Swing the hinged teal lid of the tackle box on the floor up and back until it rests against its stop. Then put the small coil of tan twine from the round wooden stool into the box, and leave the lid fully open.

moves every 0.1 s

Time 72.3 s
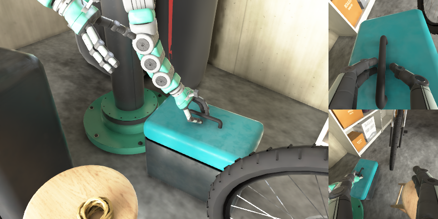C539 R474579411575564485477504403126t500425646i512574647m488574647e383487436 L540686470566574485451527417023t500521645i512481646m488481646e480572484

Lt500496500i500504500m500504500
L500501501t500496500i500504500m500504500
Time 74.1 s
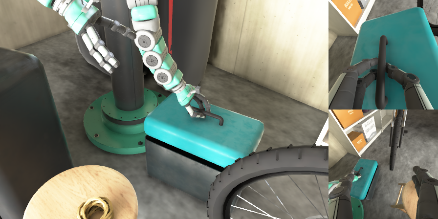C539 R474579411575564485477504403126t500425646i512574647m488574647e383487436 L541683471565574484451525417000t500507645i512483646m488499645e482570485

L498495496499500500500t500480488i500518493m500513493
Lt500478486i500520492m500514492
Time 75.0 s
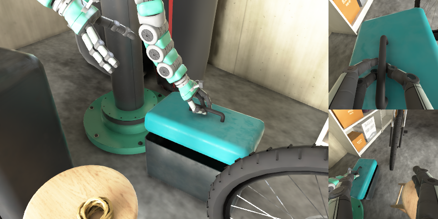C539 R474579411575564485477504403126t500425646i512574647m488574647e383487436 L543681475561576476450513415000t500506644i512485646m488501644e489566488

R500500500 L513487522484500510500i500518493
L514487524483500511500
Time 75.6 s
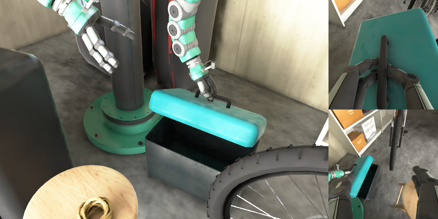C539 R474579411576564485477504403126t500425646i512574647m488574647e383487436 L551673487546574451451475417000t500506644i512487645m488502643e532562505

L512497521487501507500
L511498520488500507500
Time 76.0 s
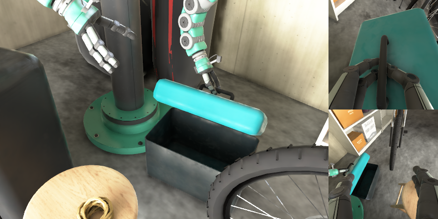C539 R474579411575564485477504403126t500425646i512574647m488574647e383487436 L555671495539569439454457422000t500506644i512487645m488502643e554568523

L512501521488501508500
L512503521487501508500
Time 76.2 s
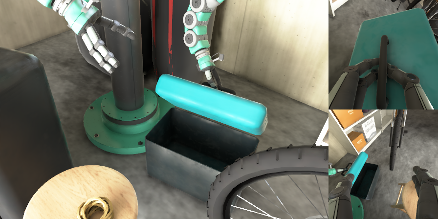C539 R474579411575564485477504403126t500425646i512574647m488574647e383487436 L557671499535566433457448426000t500506644i512487645m488502643e564572533

L513504523486501508500
L512505523486501508500
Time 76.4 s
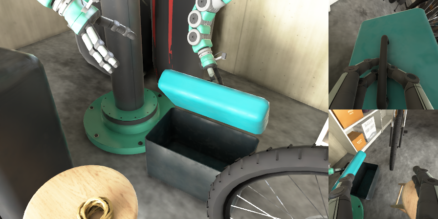C539 R474579411575564485477504403126t500425646i512574647m488574647e383487436 L560672503532561427460439431000t500506644i512487645m488502643e572577545

L510505518489500506500
L506504512493500504500
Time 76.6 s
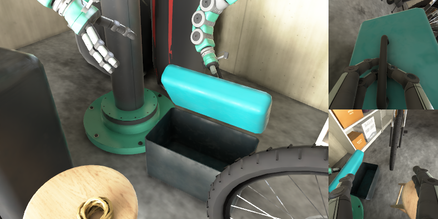C539 R474579411575564485477504403126t500425646i512574647m488574647e383487436 L562672507529556423463432437000t500506644i512487645m488502643e578581555

L503503506496501502500
L501502503
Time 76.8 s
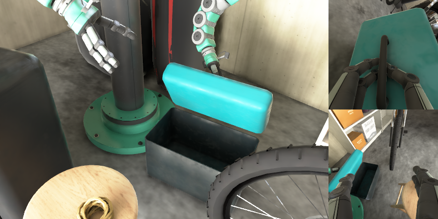C539 R474579411575564485477504403126t500425646i512574647m488574647e383487436 L563672508528554421464429439000t500506644i512487645m488502643e579583559

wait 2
Lt500483491i500511496m500508496
Lt500495498i500503499m500503499
Lt500501500i500499500m500499500
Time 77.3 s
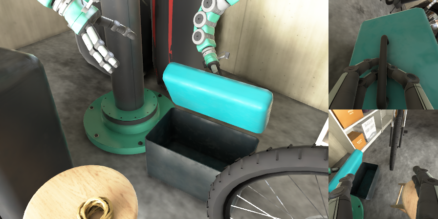C539 R474579411575564485477504403126t500425646i512574647m488574647e383487436 L563673508528554421464429439000t500508645i512486646m488502643e579583559

Lt500501500i500499500m500499500
Lt500501499i500498500m500498500
Lt500501499i500498500m500497500
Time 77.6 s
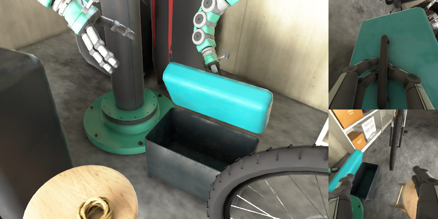C539 R474579411575564485477504403126t500425646i512574647m488574647e383487436 L563673508528554421464429439000t500509645i512485646m488501643e579583559

Lt500507500i500494500m500489501
Lt500513500i500488500m500482502
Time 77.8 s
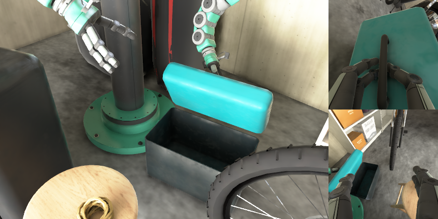C539 R474579411575564485477504403126t500425646i512574647m488574647e383487436 L563673508528554421464429439007t500513645i512482646m488495643e579584559

Lt500512501m500480503
Lt500510501i500494501
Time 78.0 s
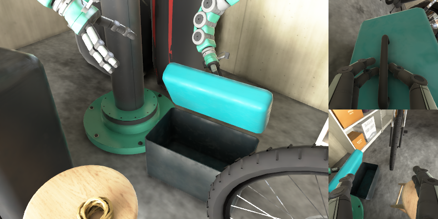C539 R474579411575564485477504403126t500425646i512574647m488574647e383487436 L563673508528554421464429439024t500520645i512474646m488483645e579584559

Lt500507501i500499501
Lt500506501i500502500m500496501
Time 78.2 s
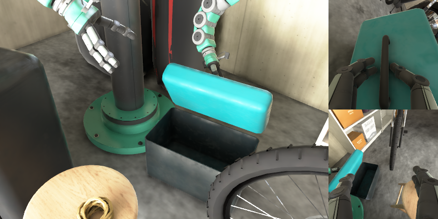C539 R474579411575564485477504403126t500425646i512574647m488574647e383487436 L563673508528554421464429439030t500524645i512474647m488479646e579584559

L501499500i500504500
L503497502502498500500i500503500
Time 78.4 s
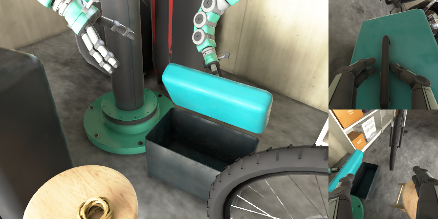C539 R474579411575564485477504403126t500425646i512574647m488574647e383487436 L563673508528554421464429439032t500526646i512476647m488477646e579583560

L507494505504496500500t500501500
L511485507507494502500t500498500
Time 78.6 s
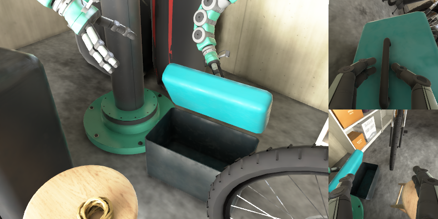C539 R474579411575564485477504403126t500425646i512574647m488574647e383487436 L564671510530557424467432435032t500527646i512477647m488477646e580581560

L514476507510493503500
L506468499511497504500
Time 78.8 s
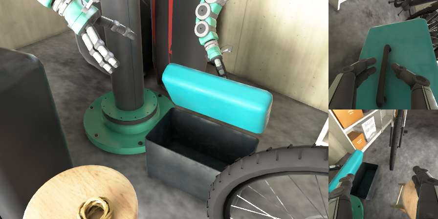C539 R474579411575564485477504403126t500425646i512574647m488574647e383487436 L567666511533564430472436429030t500525646i512477647m488477646e582574564

L499464490512502505500e511449516
L494463484512507505500e509447506
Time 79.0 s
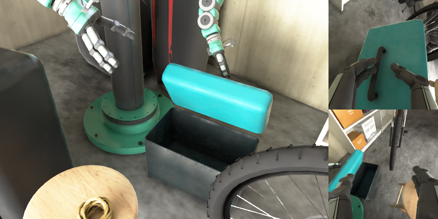C539 R474579411575564485477504403126t500425646i512574647m488574647e383487435 L566658509529571435472442424030t500525646i512477647m488477646e584564568

L492463480512510504500e508445491
L491463479512513502500e507443473
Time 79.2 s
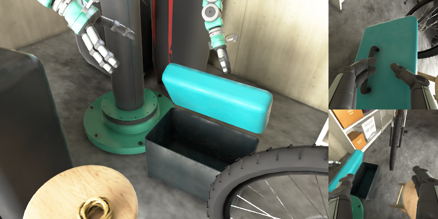C539 R474579411575564485477504403126t500425646i512574647m488574647e383487435 L564651505523576440468448421030t500524646i512477647m488477646e586553566

L490463477512515500500e502438457
L490466475513515498500
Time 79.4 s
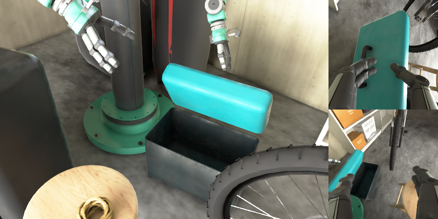C539 R474579411575564485477504403126t500425646i512574647m488574647e383487435 L562643500517581444459455421030t500524646i512477647m488477646e586541558

L486470472513515496500
L480477470513514495500
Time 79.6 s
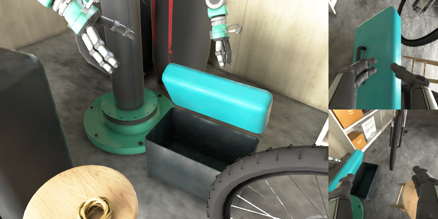C539 R474579411575564485477504403126t500425646i512574647m488574647e383487435 L559638495515586450449464422030t500524646i512477647m488477646e583528545

L476486468513512493500
L472494468513511492500e439466416
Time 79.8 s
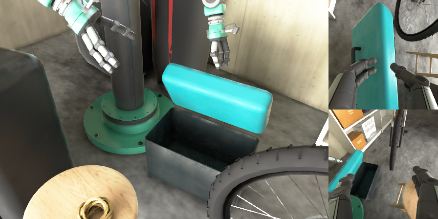C539 R474579411575564485477504403126t500425646i512574647m488574647e383487435 L553635488515589457441473424030t500524646i512477647m488477646e574518529

L471505469512509491500e423478412
L472512469511507490500e413491417
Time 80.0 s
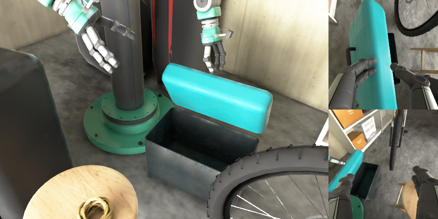C539 R474579411575564485477504403126t500425646i512574647m488574647e383487436 L548637482518591464435484426030t500524646i512477647m488477647e559513512

L475519466510503487500e404505425
L477524464509501485500
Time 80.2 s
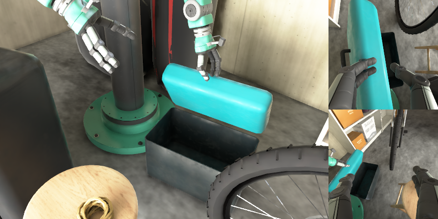C539 R474579411575564485477504403126t500425646i512574647m488574647e383487436 L543641475526592470433495426030t500524646i512477647m488477647e540514496

L478527463507498484500
L479528462503495483500
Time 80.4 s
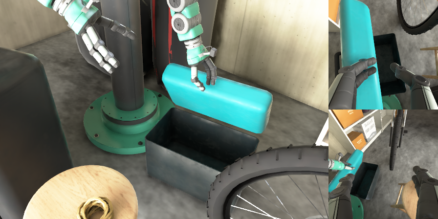C539 R474579411575564485477504403126t500425646i512574647m488574647e383487436 L539647467537589474434506425030t500524646i512477647m488477647e519519485

L480531463499492483500
L480533466497491484500
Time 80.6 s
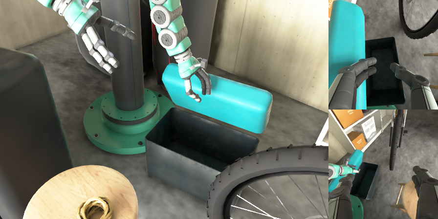C539 R474579411575564485477504403126t500425646i512574647m488574647e383487436 L534653459548584476439512421030t500524646i512477647m488477647e501528479

L482538475496491486500
L486544486497492488500
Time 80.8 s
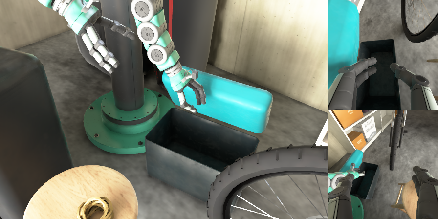C539 R474579411575564485477504403126t500425646i512574647m488574647e383487436 L530661454557579477446515417030t500524646i512477647m488477647e488540476

L496545500498494492500
L509542517499497496500
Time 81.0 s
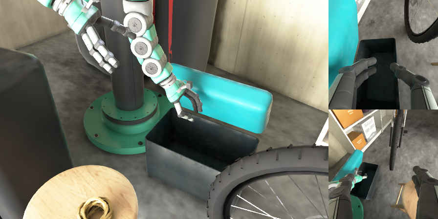C539 R474579411575564485477504403126t500425646i512574647m488574647e383487436 L529670454561576479450517415030t500524646i512477647m488477647e480552476

L520531531
L524515539
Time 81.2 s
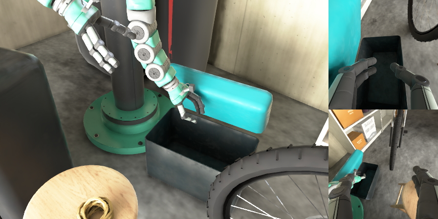C539 R474579411575564485477504403126t500425646i512574647m488574647e383487436 L533676462562576479450517415030t500524646i512477647m488477647e482559478

L524499539
L523489535
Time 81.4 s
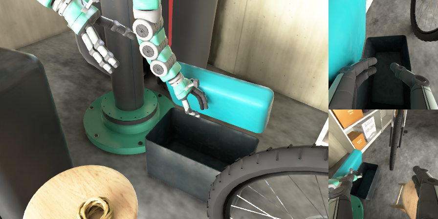C539 R474579411575564485477504403126t500425646i512574647m488574647e383487436 L538674469562576478449517415030t500524646i512478647m488477647e487559480

L522485536
L521484534i500499500
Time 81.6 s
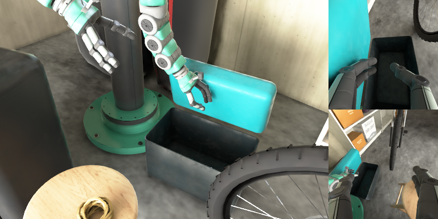C539 R474579411575564485477504403126t500425646i512574647m488574647e383487436 L542671477562576478449517415030t500524646i512478647m488477647e492557482

L520483533
L520483533
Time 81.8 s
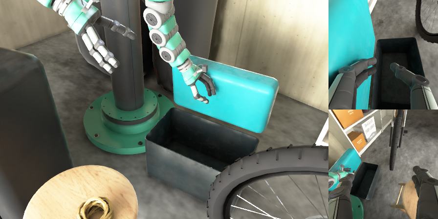C539 R474579411575564485477504403126t500425646i512574647m488574647e383487435 L546667483562576478449516415030t500524646i512477647m488477646e497554483

L519484533
L519485532
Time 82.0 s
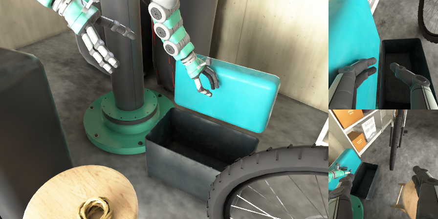C539 R474579411575564485477504403126t500425646i512574647m488574647e383487435 L550664490562576478449517415030t500524646i512477647m488477646e502552485

L516487526
L511491520
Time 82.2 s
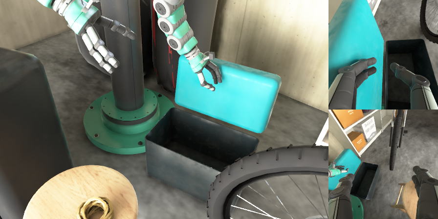C539 R474579411575564485477504403126t500425646i512574647m488574647e383487435 L553662495561576478450517415030t500524646i512477647m488477646e507550487

L507494511
hold
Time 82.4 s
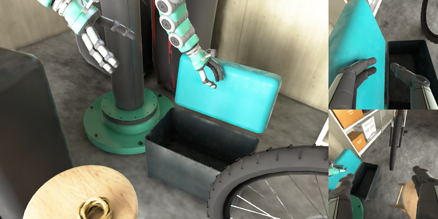C539 R474579411575564485477504403126t500425646i512574647m488574647e383487436 L555660497562576478450517415030t500524646i512477647m488477646e509549488

hold
hold
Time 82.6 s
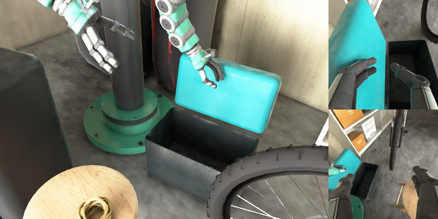C539 R474579411575564485477504403126t500425646i512574647m488574647e383487436 L555660497562576478450517415030t500524646i512477647m488477647e509549488

R500501497500502502500t500505500i500495500m500495500 L499493499
R499503494501504504500t500510500 L498483496
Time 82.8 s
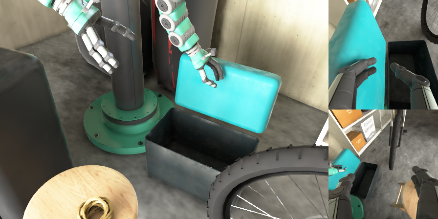C539 R474580410574565484476504403125t500428646i512571647m488571647e383487436 L555659497562575478450517415030t500524646i512477647m488477647e509548488

R498507488502507508500t500504500i500496500m500496500 L496468493
R497510483503510511500t500503500i500496500m500496500 L495456490
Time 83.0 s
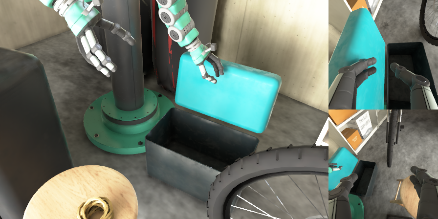C539 R473582407569570482470504405119t500432646i512568647m488568647e386485435 L553651495562576478450517415030t500524646i512477647m488477647e509542488

R497511480503513512500t500502500i500496500m500496500 L498447487e495444500
R496513479502514513500 L503445487499501500500e498441503
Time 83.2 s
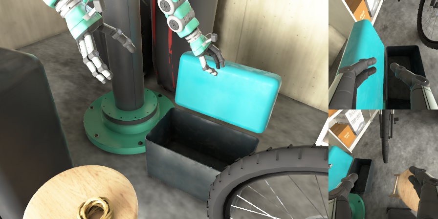C539 R472584403561576477461504408114t500434646i512565647m488565647e390483433 L553640493562576478449517415030t500524646i512477647m488477647e508530488

R497514479502515514500 L512445490
R497515478501515514500t500511502i500491502m500491502 L522447493498502500500
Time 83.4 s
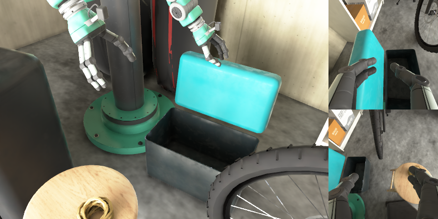C539 R471587398551582473452501413112t500435646i512564647m488564647e396482432 L556629491561576477448516416030t500524646i512477647m488477647e509518490

R497517478500516513500t500499500i500499500m500499500 L533454496497503500500
R496519478499516512500t500508501i500493501m500493501e522515494 L542461500496504500500
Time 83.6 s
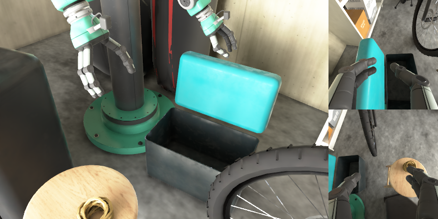C539 R470591393541586468442497418106t500438647i512561648m488561648e400484430 L563620490560575473446513417030t500524646i512477647m488477647e516508493

R496520478498517511500t500495498i500504498m500504498e525515492 L549468502496504500500
R495520476497518510500i500504499m500504499e528515490 L553473503496504500500
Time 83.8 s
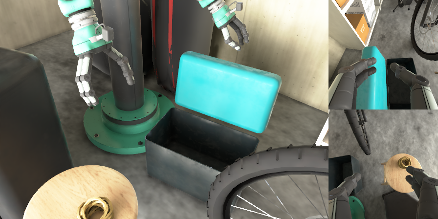C539 R469595388531588463434492426106t500438646i512561647m488561647e406487428 L573614491559575469443511418030t500524646i512477647m488477647e526501498

R496521476497519508500e529518490 L554476504495504500500
R496522476496519507500e530520490 L554477505495505500500
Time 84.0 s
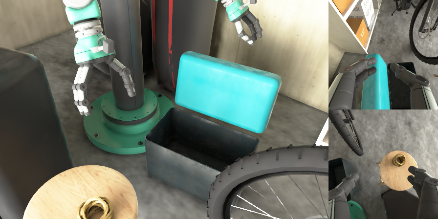C539 R468600383521588458425487435112t500435645i512564647m488564647e411490426 L584609491558574465441508420030t500524646i512477647m488477647e537496503

R496524476495519505500e530522490 L553478506495505500500
R496525477494519504500e531523490 L553478505495505500500
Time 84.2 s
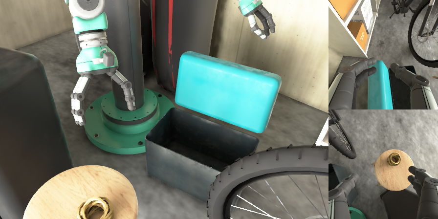C539 R466605378513587453418483446113t500435645i512564647m488564647e417494424 L595604492556573460438505422030t500524646i512477647m488477647e549492510

R495526477493519502500e531525490 L552478504495504500500
R496526477493519500500e531525491 L549480504496504500500
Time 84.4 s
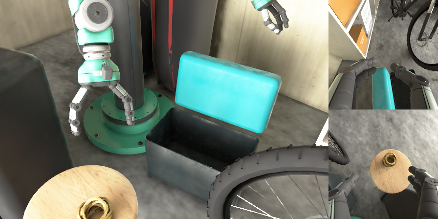C539 R465610373505585448411480458113t500435645i512564647m488564647e424499422 L606599493555571456436502423030t500524646i512477647m488477647e559487518

R496527478493519498500e530526492 L536485504497503501500
R496528479493518497500e531526492 L523491504498502501500
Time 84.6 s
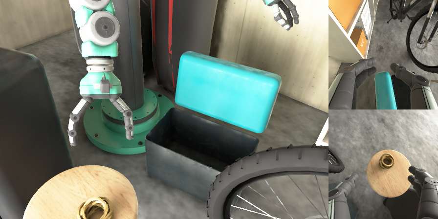C539 R464615368499583444406480471113t500435645i512564647m488564647e430504420 L613597494553571454434500425030t500524646i512477647m488477647e567484524

R496527478493518496500e531526492 L511495502
R497529480493517494500e532527493 L504498500
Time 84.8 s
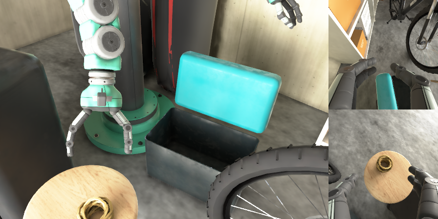C539 R463621364495580441403482484113t500435645i512564647m488564647e436509418 L615596494553571453434500425030t500524646i512477647m488477647e570483527

R496528480492517493500e531527493
R496529482493516492500e531527493
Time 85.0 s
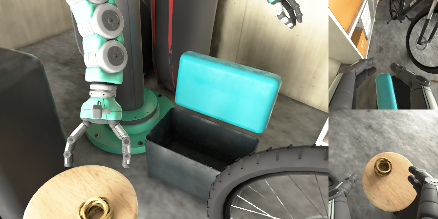C539 R462627360492577437401487496113t500435645i512564647m488564647e442514416 L615596494553571453434500425030t500524646i512477647m488477647e570483527

R497528483494515491500e531526494
R497526484494514491500e529525493
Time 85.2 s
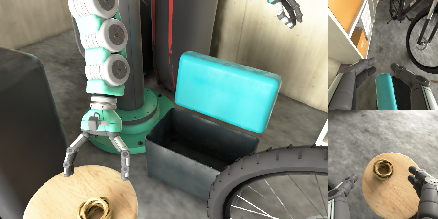C539 R461632356490575435400494507113t500435645i512564647m488564647e448519415 L615596494553571453434500425030t500524646i512477647m488477647e570483526

R498520489495511493500e523520495
R498514493497507495500e515514497
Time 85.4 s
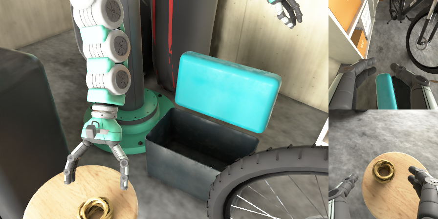C539 R461636354489574433401499514113t500435645i512564647m488564647e453524414 L615596494553571453434500425030t500524646i512477647m488477647e570484526

R499506496e507507499
Re503502499
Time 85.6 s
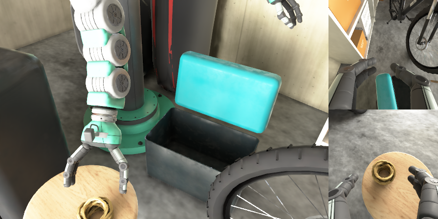C539 R461637353489573433401500516113t500435645i512564647m488564647e454525413 L615596494553571453434500425030t500524646i512477647m488477647e570484526

hold
hold
